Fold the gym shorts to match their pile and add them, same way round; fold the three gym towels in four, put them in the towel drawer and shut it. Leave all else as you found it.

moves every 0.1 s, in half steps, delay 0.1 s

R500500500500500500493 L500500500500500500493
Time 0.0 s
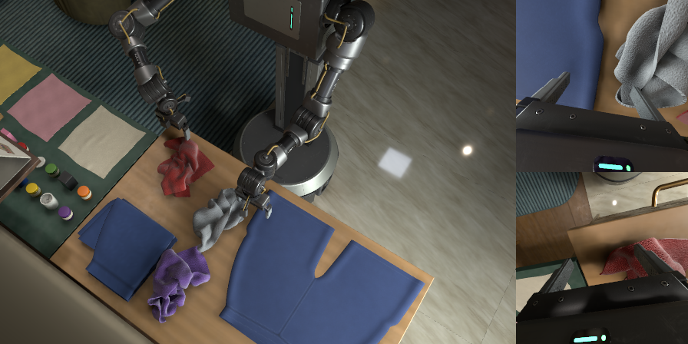C563 R409913508500600500584500445110e380820555 L486914426500600500416500555110e535866486

R497492499 L499492498498500501500
R492482498 L496482498497500502500
R492480498 L497482499
L498490501
hold
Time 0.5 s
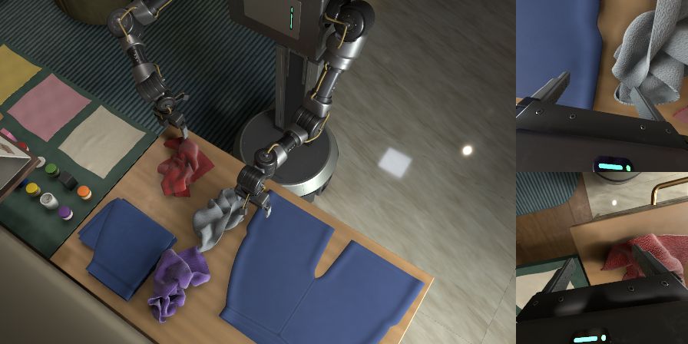C563 R408910508500600500584500445103e379818556 L485911426499600498416500555108e535866486

hold
R497494499500500500484 L497494499498500501484e494500506
R487474498e490466495 L493474497495500503500
R482460497e485452495 L491460496493500504500
R487470498 L493470497
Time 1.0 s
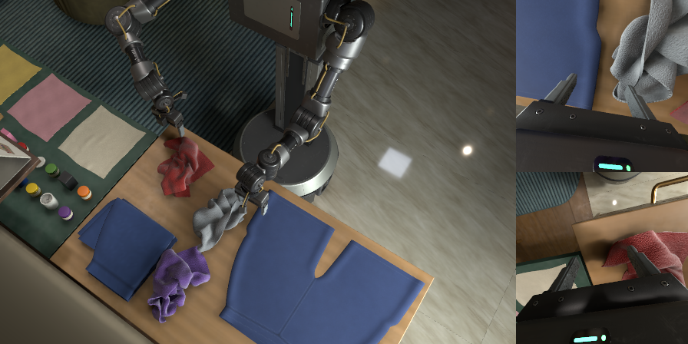C563 R406905507500600500584500445087e377813555 L484907426497600495416500555087e534866487

hold
R497494499500500500482 L500496500498500501482
R485472495 L493472497495500503500
R476450496e487450498 L488450496491500505500e486496504
R482460497e491452496 L489458497494500506500e483494503
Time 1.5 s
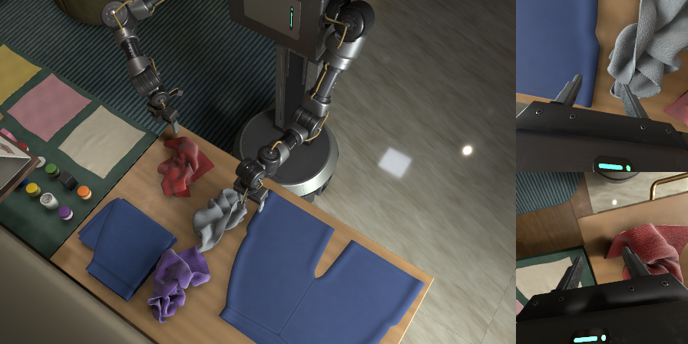C563 R403899507500600500584500445069e375807556 L482900425495600492416500555069e533866487

Le488496503
R498498501500500500485 L501498497500500500485
R491482496 L495484496497500502500
R482462494e492468502 L490462495493500504500
R485464498e495468499 L492462498493500504500
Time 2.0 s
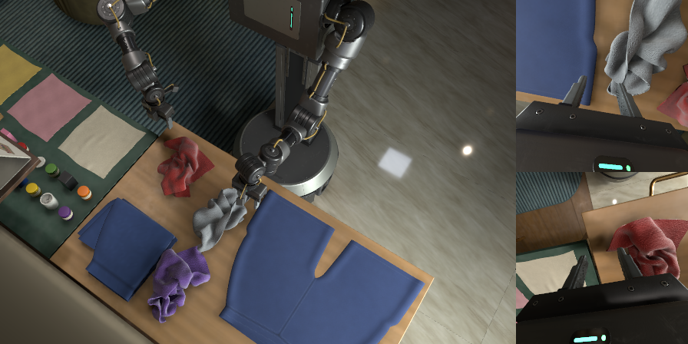C563 R400893506500600499584500445054e374801556 L481895424492599488416500555054e531865488

R494482501e499482498 Le485494502
R499496503502500499492 L500498500500500500492
R496494498 L498494497500500500500
R491484496 L495484496497500502500
R492480498e497478499 L495482499
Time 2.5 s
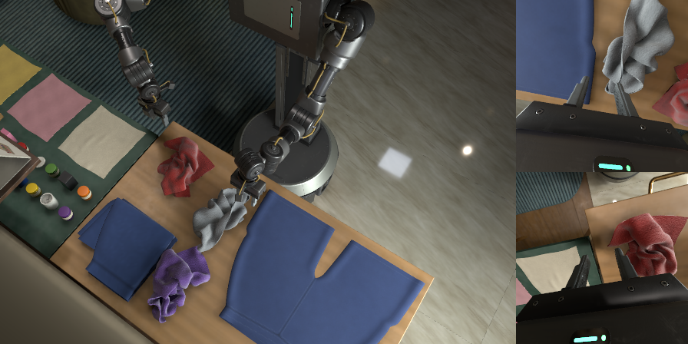C563 R398890506500600500584500445046e373798556 L480891424491599486416500555046e528864488

Re500482496
L501496502
hold
hold
L497500499
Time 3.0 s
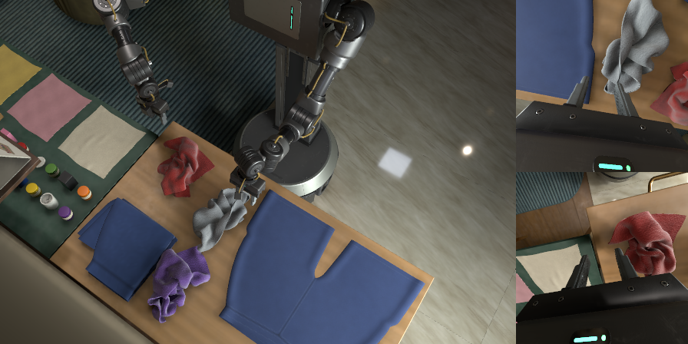C563 R398888506500600500584500445046e373796556 L480889424491599486416500555046e528864488

L488494496495502503500
L472486489489506505500
R500500500 L455478483482510509500
L434470480475514513500
L416462481470518516500
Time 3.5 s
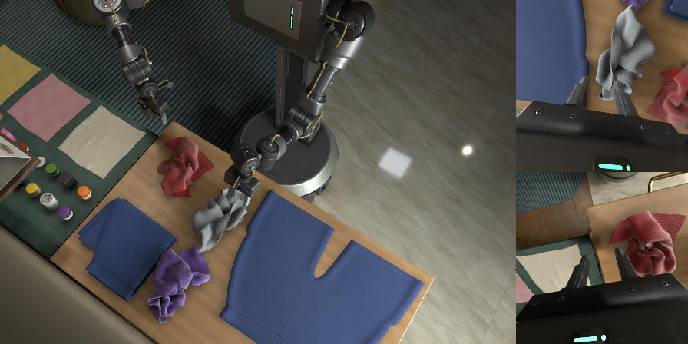C563 R398888506500600500584500445046e373796556 L468884420482594472421503561046e528863486

L397454488467524518500
L381448500464532522500
L372450520465538526500e499480468
L365452540467544530500e503478463
L365448559468552529500e502472457
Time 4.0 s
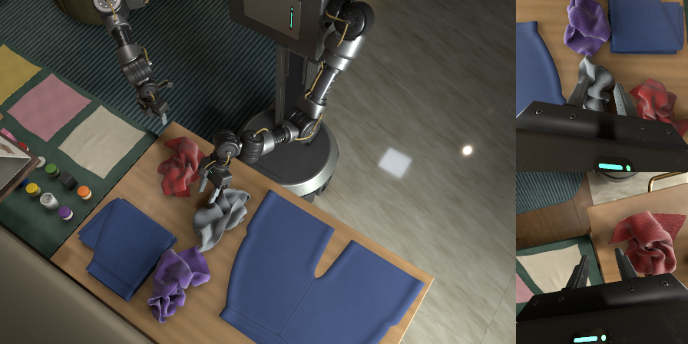C563 R398888506500600500584500445046e373796556 L440873423455578456439509579046e528858477

L373446575469560526500e503464451
L386452593471566522500e504458446
L408472610476570519500e506454445
L435498619484572512500e511452444
L466526621490570503500e512450446
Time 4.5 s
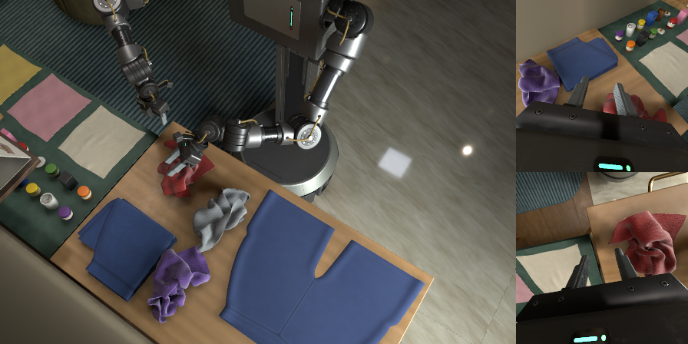C563 R397888506500600500584500445046e373796556 L412865451421559481494524597046e529847464

L499550618495568496500e515450448
L530568606502564487500e517450452
L557578589506558480500e517448455
L578580570510550475500e516450457
L586574534513536471500e517446459
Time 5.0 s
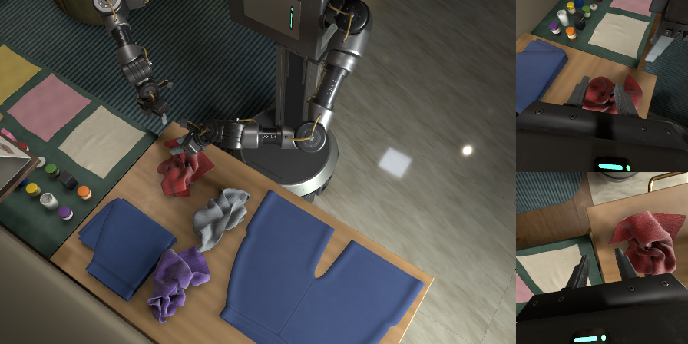C563 R397888506500600500584500445046e373796556 L422881473429568519542519589046e533834452

L579552475514510468500e510436459
L556520419512484469500e503428463
L536496394508470474500e499430468
L521486403505468481500e495442477
L517486424502474487500e501456483
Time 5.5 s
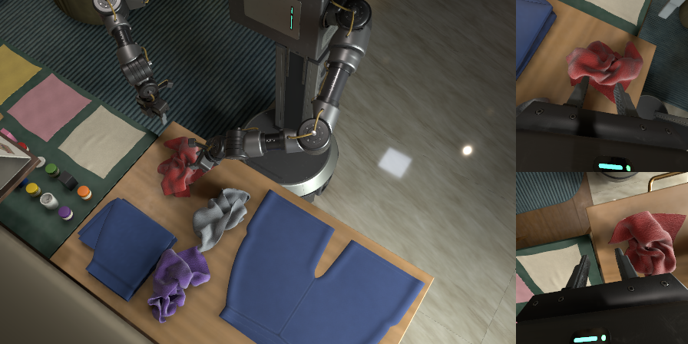C563 R398888506500600500584500445046e373796556 L435887456444581519534502594046e534818443

L513488448501482490500e501468490
L507492473500490496500e500484496
hold
hold
hold
hold
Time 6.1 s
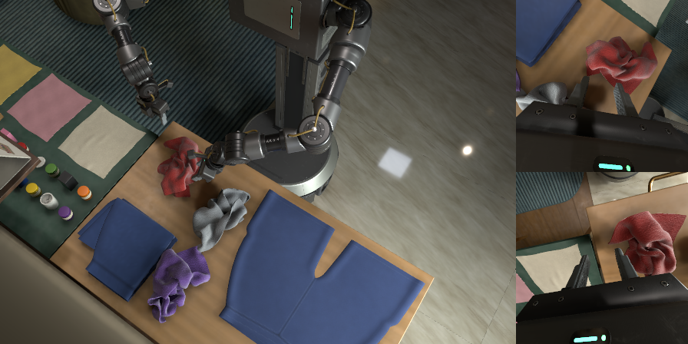C563 R397888506500600500584500445046e373796556 L436885449446583514525500597046e534814442

hold
R504500488496498500500
R509504462486494499500
R515506428472490501500e505528497
R517502398460488503500e505542501
R518494372449488505500e508552502
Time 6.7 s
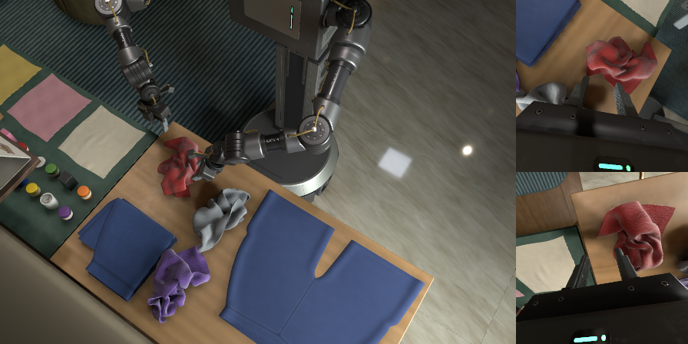C563 R401889489500598478587490453046e374801555 L436885449446583514526500597046e534814442

R510480351441490510500e510560505
R491462346436500518500e514568508 L502500499
R463446354434514526500e516576514
R428436378439528530500e520584521
R393436417452544532500e523586523
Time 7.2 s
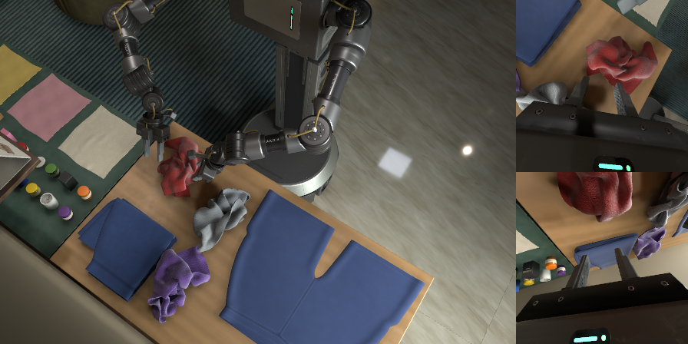C563 R394879455481575436587483454046e378818557 L436885449446583514525500597046e534814441

R363448467465560531500e528586527
R345472522482572528500e531586532
R341500578500580519500e534582536
R355530623514582508500e534576536
R380552653522580498500e532568537
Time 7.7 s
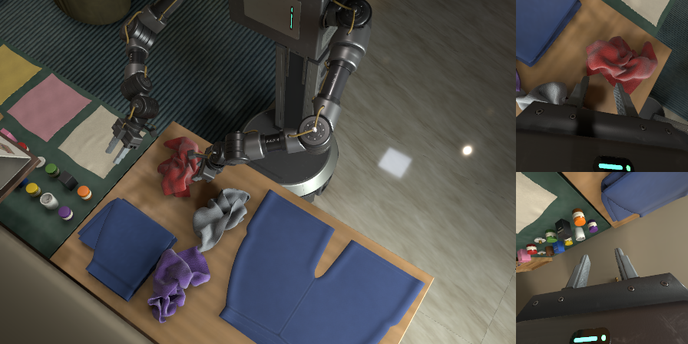C563 R357875464433561458548492413046e387840564 L436885449446583514526500597046e534814441

R416564661525578487500e531556532
R457560648518574480500e531546523
R488550619509566476500e529536513
R509538588501558478500
R515524559497546483500
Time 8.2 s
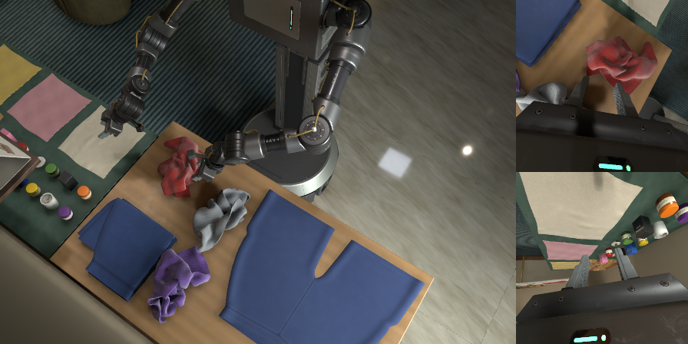C563 R347889498435576508489501401046e395851570 L436885449446583514526500597046e534814441

R515516536495532489500
R505506516
hold
hold
hold
B501500501
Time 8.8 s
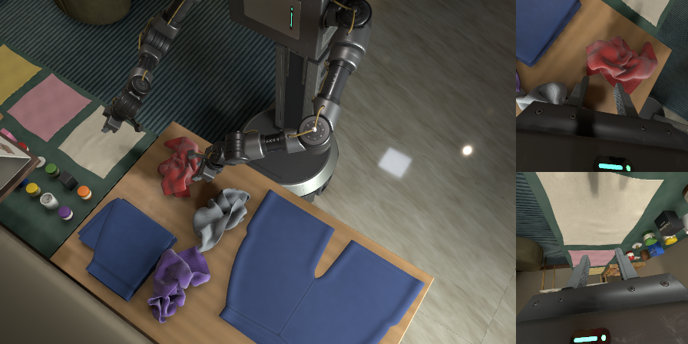C563 R348891503441579515475500403046e396853570 L436885449446583514526500597046e534814441

B504500506
B508500514
B513500523
R501500495 B518501532
B523501539
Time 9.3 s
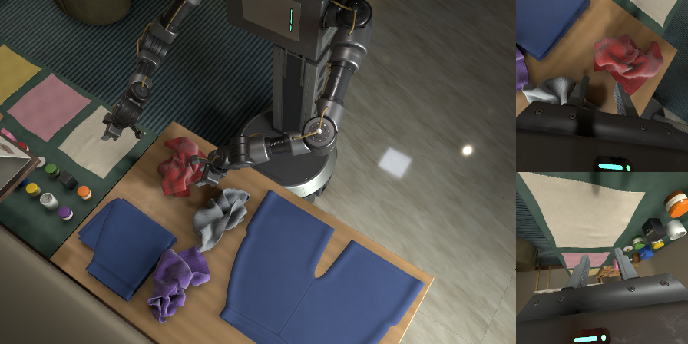C563 R351891487440579511481500402046e394853558 L442885440445583510519501598046e540814438

L503502496 B528501546
R501500497 B532501551
R501500497 L502500499 B535502560
L501500497502498499500 B538502566
R505500496 B542503571
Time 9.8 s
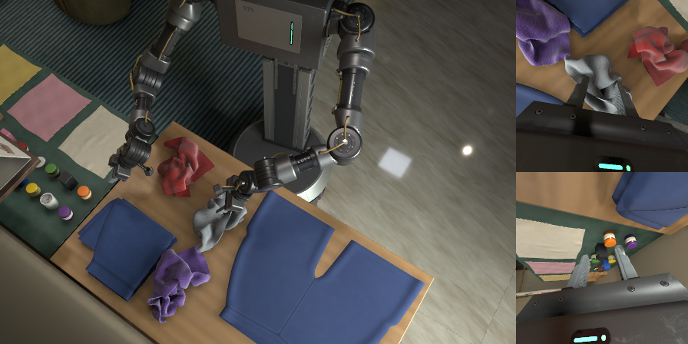C563 R364891439439579499502500400046e393853516 L463885411444583499498500600046e560814429

L504500499 B545503575
B546503577
B548504579
B549504582
B549504583
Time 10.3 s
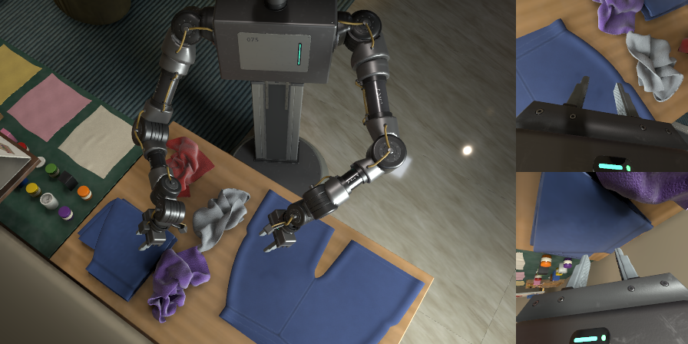C563 R406891370442579479534500406046e406853458 L509885375448583481466500594046e591814424

B549504581
B550504583
L502500500 B548504580
B547504579
B545504574
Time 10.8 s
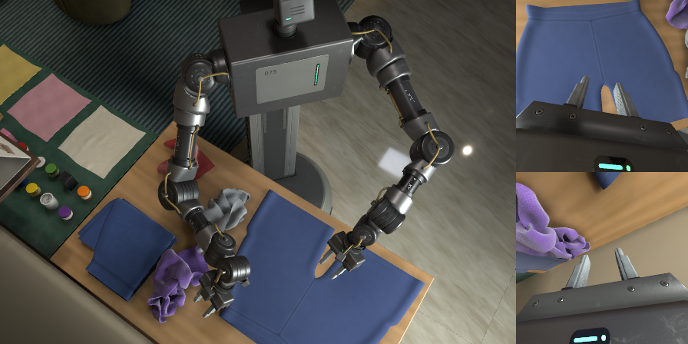C563 R463891321451579463561500420046e436853405 L559885357456583466439500579046e623814428

B543504571
B539503564
B536503559
R496498503 L496498503 B532502553
B529502548
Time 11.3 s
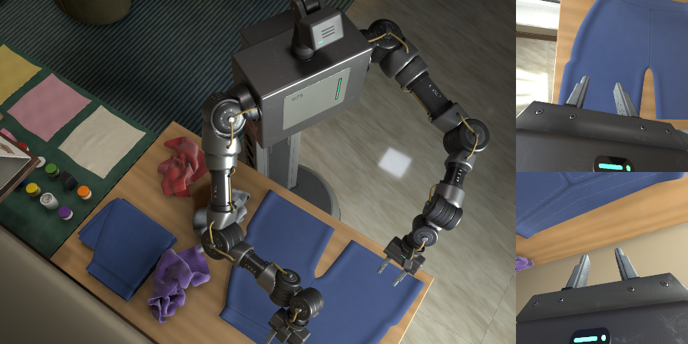C563 R515891296461579453577500437046e471853371 L600885354464583457423500563046e646814439

L497498501 B524502539
R499498502 B520502532
R496498502 B515501525
B510501516
R493498502 L494498501498502499500 B505501509
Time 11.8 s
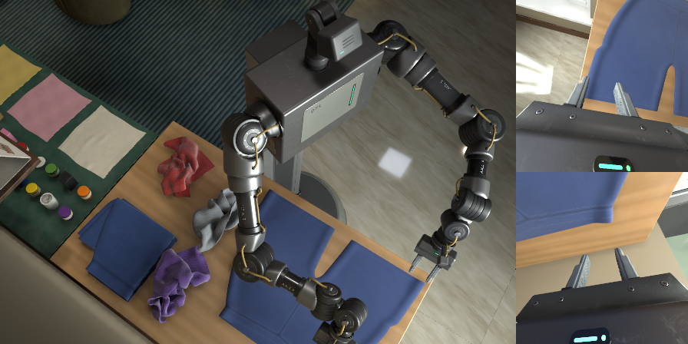C563 R537891290465579449583500444046e489853358 L617885355468583454417499556046e656814444

R494498501
hold
hold
hold
hold
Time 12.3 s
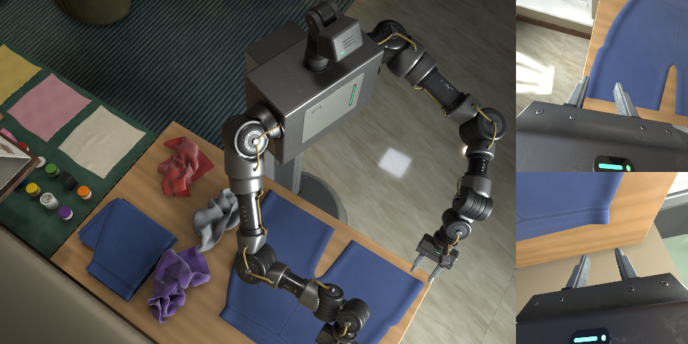C563 R538891290466579449583500445046e490853357 L617885355469583453417500556046e657814445

hold
hold
hold
R497506495 L503512497 B500500500
R497516487501500498500 L505524494
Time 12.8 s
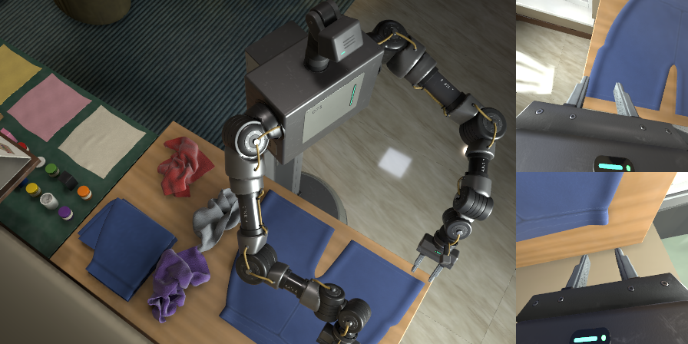C563 R538891289466579449583500445046e490853357 L617886355469583453417500556046e656815445

R495528481504500498500 L506542489
R493538476505500497500 L508550484
R491546477507500495500 L507562485500498500500
R492554478507500495500 L506568487
R496558486505498497500 L506572492
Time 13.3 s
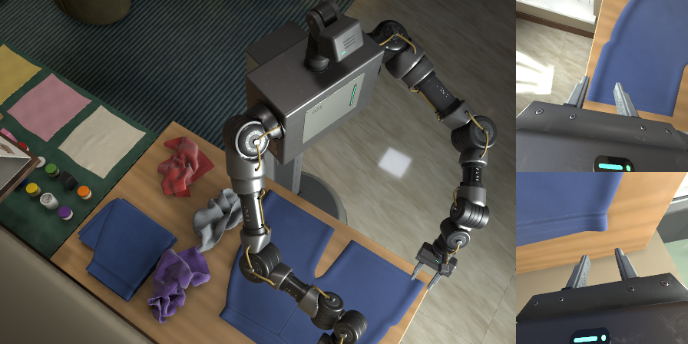C563 R536902284469582453583500444046e493854359 L619900351469583453417500555046e650822442

R499560492505498497500 L504572495
R500560497 L501566498
R500556500 L502560501
R499546502 L500546500
R500534500 L500534500
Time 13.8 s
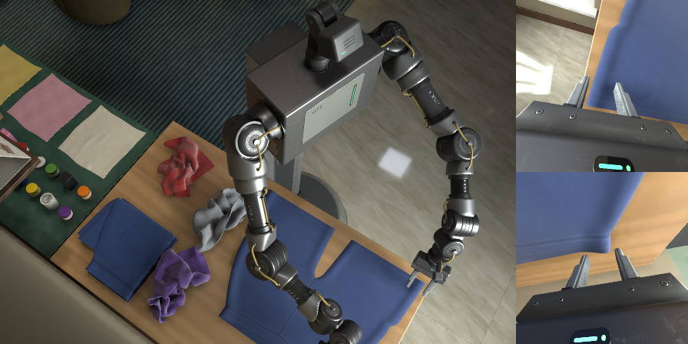C563 R536917283470584455584500445046e498856361 L620917351469583453417500555046e641830439

R500518500 L500516500
hold
hold
hold
R500504500 L500504500
R501508498 L500510500
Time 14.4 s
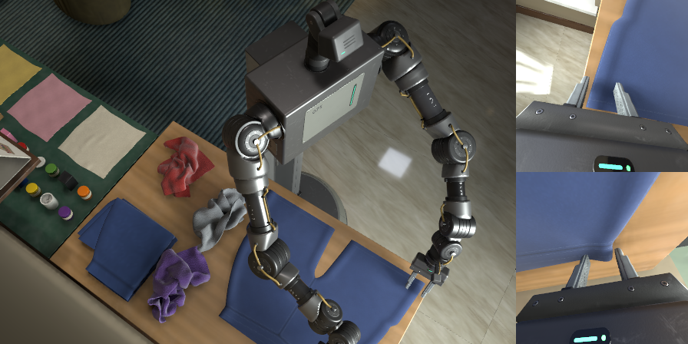C563 R536919283470584455584500445046e499856362 L620919351469583453417500555046e640831438

R503510500 L499512502
R503508500 L500510500
R502508501
hold
hold
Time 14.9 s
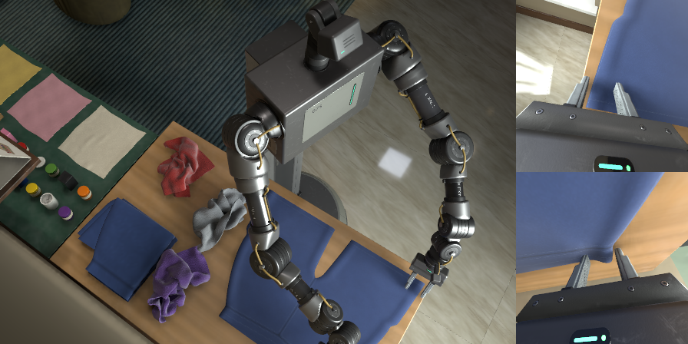C563 R536920282470584454584500445046e500855361 L620920351469583453417500555046e638832438

R500508500500500500493 L499506502501500498493
R499508502501500498486 L496506502501500498486
R497506503 L496508502
R496506502500500497490 L499506502500498500487
R497508500498500499492 L499506502
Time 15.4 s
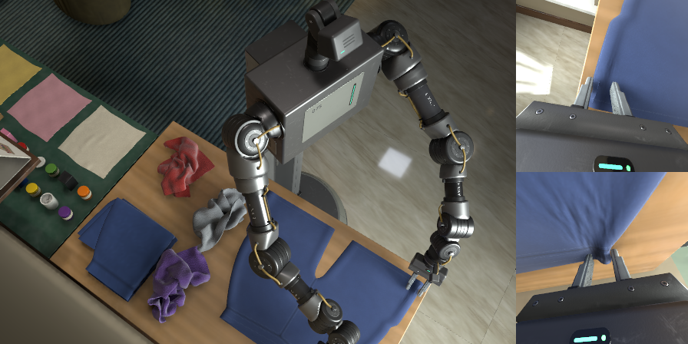C563 R535920283470584455584500445028e499856362 L619920351469583453416500555025e639832438

R497508500500500500490 L500508503501500498492
R497508500 L497508503
R497508500500500500493 L500508503501500498494
R494508501 L499508504
R494508501501500498494 L500508503501500498494
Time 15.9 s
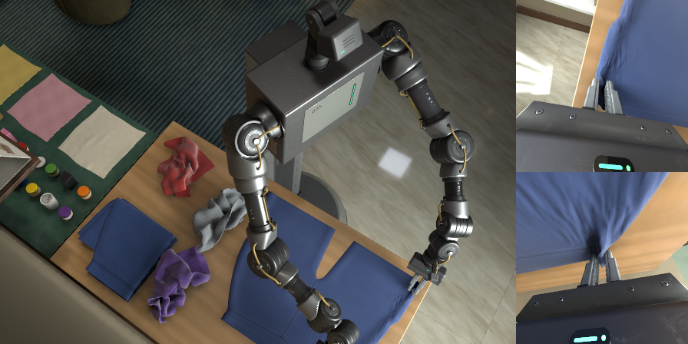C563 R535920283470583454584500445012e498856362 L618920352469582453416500555012e639833439

R497508500501500498494 L500508503503500500494
R498508499
hold
hold
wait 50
Le495508503
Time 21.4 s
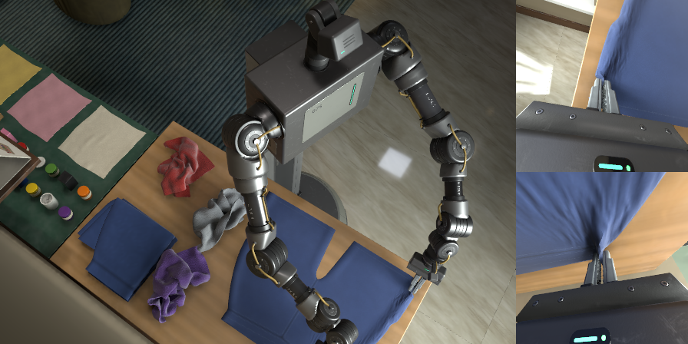C563 R535920284471584454584499445005e498857362 L618920352469583453416500555004e639833439

Le491516508
Le486522507
Le485522509
Le485522506
R498502499 L500500503502500501500
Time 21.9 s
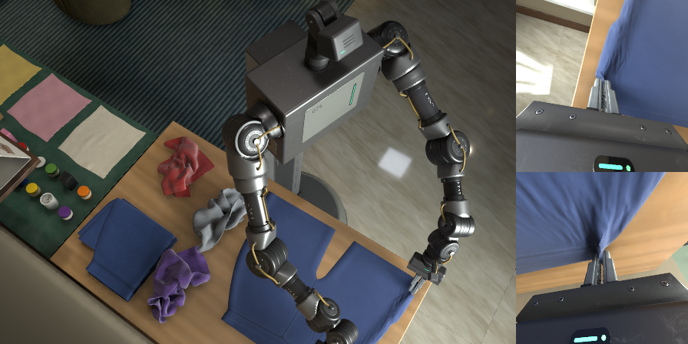C563 R535920284471584454584499445005e498857362 L618920352469582453416500555004e637837441

R497496500500500500500 L497488503500500503500
R496484502497498497500 L496468505501502506500
R493472502494498498500 L494450508498502509500
R491464505493498496500 L490436510497502510500
R489458507493498496500 L480434515497504513500
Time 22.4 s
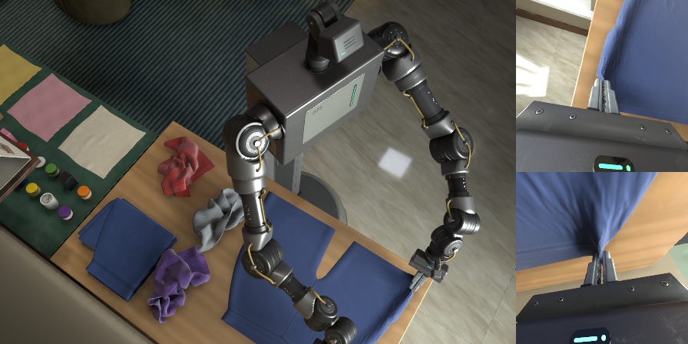C563 R534915284473583451584496446005e492858363 L616911353464580452417496556003e643837445

R484460510494498495500 L473432517497504513500
R480462509492498494500 L468436520497502513500
R476466514491498495500 L461440525497502513500
R474466515493498496500 L457444530498504512500
R475468518494498495500 L453446532498504512500
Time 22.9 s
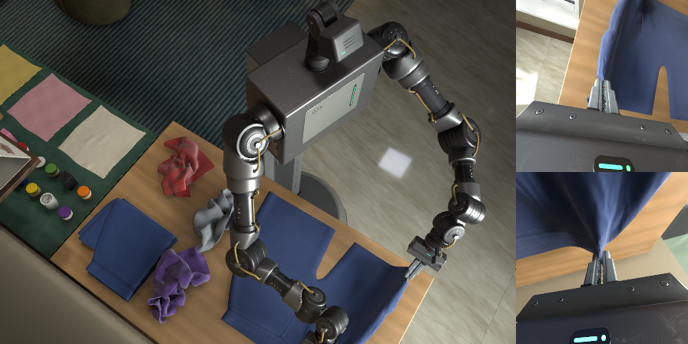C563 R528905288477581445585489449005e479860365 L608894359454574451419488558003e650837453

R472470518494498495500 L451450532497502510500
R469474519494498498500 L448456535498502509500
R469476519495498496500 L448460535498502509500
R468478520495498496500 L444462537498502509500
R467480522495498496500 L443466538498502509500
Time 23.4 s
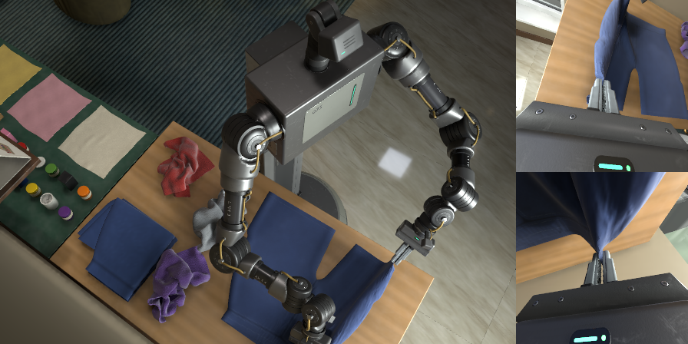C563 R521898293482579441586483451005e467861369 L594883368448569451421483559003e652840459

R467480522495500496500 L443470538498502506500
R465484523495500496500 L441474540499502504500
R467486522495498496500 L441476540499502504500
R467488522495498496500 L440478541499502504500
R465488523495498496500 L437482542
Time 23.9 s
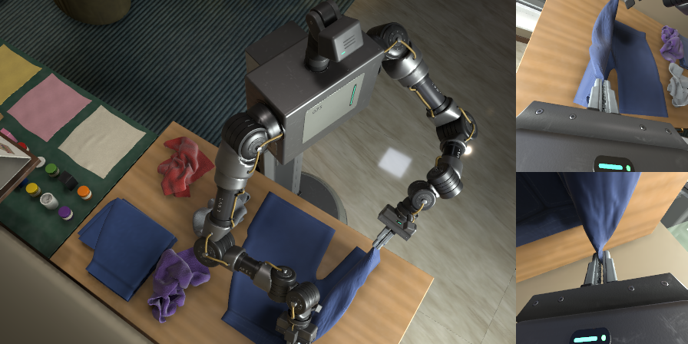C563 R512894299486577438585478453005e455861374 L579876378444566450423481561003e650845463

R465490523 L439486540500500503500
R465492523497498497500 L440490541500500503500
R464494522497498497500 L439492543
R463496524495500496500 L437492542499502502500
R465496523495500496500 L437496542
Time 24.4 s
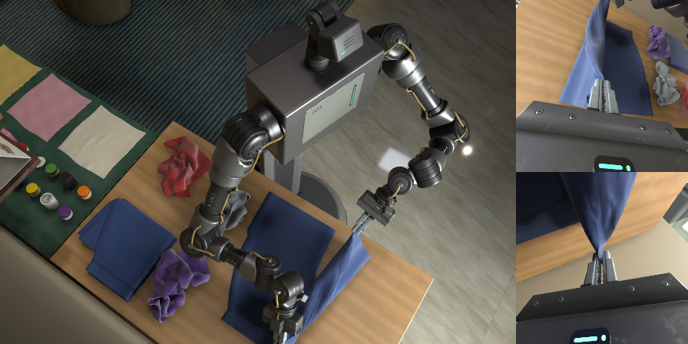C563 R502892306489575435585473455005e444860381 L562873390443565450423479561003e645849462

R465498523498498496500 L439500543
R465500523498498496500 L440502541
R464504525 L440504541
R464502522497500497500 L440506541501500498500
R465504523498498496500 L440510541503500497500
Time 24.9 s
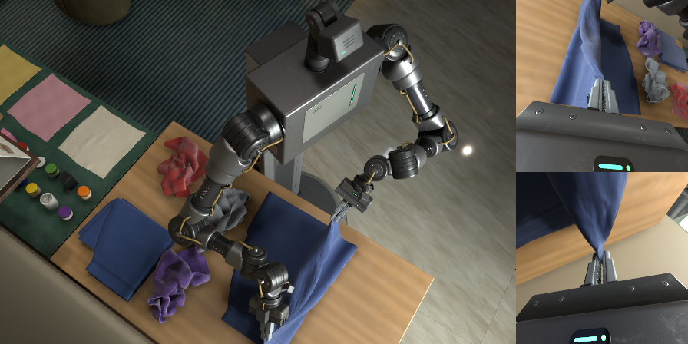C563 R493892312492574433585470457005e436861391 L546874401443566450423480561003e637855460

R465506523498498496500 L439512540503500497500
R465510523498498496500e486512564 L440516541501500496500
R467508522e494514565 L443520541
R467512522498500496500e513526578 L443522541501500496500
R467514522498500496500e533532586 L443524541502500494500
